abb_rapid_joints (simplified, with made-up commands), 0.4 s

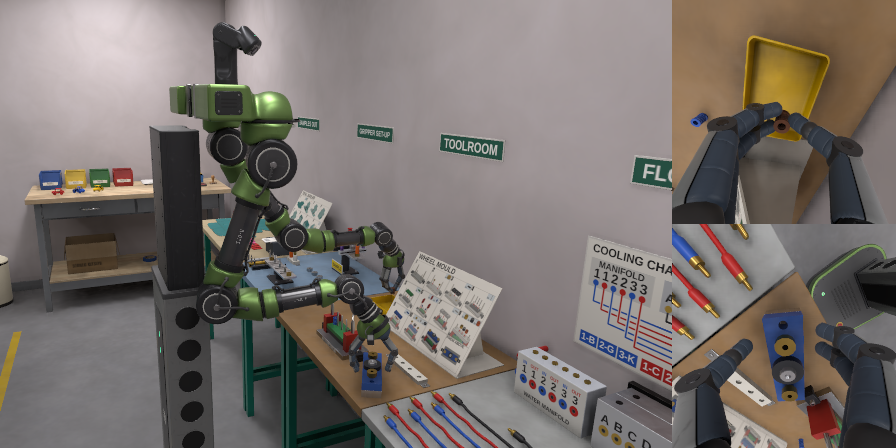R joints 14 -27 125 -12 -59 -161, 344 -304 939, 1 0 -100, -86 50 0, 69, tips 0 -44 145, 12 42 147, -12 43 147. L joints -5 29 64 -10 -54 -165, 706 182 947, 0 0 -100, 99 13 0, 9, tips 0 13 145, 12 -11 145, -12 -15 147. Torso joints 762. Base. Camera -322 -1433 1660, 42 87 -24, 90 -43 2
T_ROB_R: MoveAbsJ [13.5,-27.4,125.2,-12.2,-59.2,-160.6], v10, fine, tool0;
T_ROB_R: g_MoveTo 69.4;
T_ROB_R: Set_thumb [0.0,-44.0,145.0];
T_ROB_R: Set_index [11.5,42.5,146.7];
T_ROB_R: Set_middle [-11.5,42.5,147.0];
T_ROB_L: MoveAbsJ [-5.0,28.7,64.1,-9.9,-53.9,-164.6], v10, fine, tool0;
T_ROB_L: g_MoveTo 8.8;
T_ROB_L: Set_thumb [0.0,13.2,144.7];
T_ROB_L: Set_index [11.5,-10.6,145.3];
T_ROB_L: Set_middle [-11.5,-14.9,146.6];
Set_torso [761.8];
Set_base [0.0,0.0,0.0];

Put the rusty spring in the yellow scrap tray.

T_ROB_R: g_MoveTo 70.0;
T_ROB_R: Set_thumb [0.0,-44.6,145.0];
T_ROB_R: Set_index [11.5,42.7,146.7];
T_ROB_R: Set_middle [-11.5,42.7,147.0];
T_ROB_L: MoveAbsJ [-5.0,29.6,54.4,-11.3,-45.2,-162.5], v100, fine, tool0;
T_ROB_L: g_MoveTo 0.0;
T_ROB_L: Set_thumb [0.0,11.3,143.7];
T_ROB_L: Set_index [11.5,-10.4,145.3];
T_ROB_L: Set_middle [-11.5,-8.9,144.6];
Set_base [0.0,0.2,0.0];
